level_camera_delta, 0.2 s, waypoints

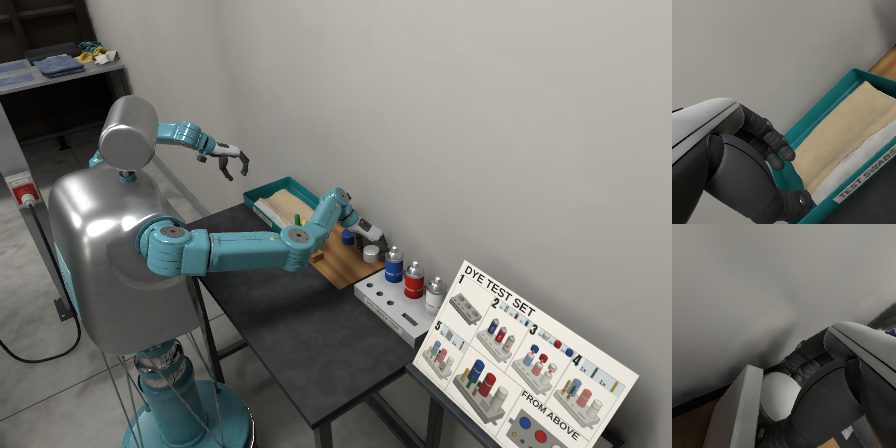R 72 1007 1277, 6 99 12, 90 0 -43, 47, tips 15 14 125, 22 76 126, 4 76 126. L -376 846 1526, 12 99 7, -85 14 -52, 33, tips 15 -23 124, 21 -71 125, 4 -71 125. Base. Camera 1038, -2 57 82, 100 4 0

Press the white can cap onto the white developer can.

R500499500500500500479t503535491i499480495m500488496 L500499500500500500501t500501500i500500500m500500499 B500500500
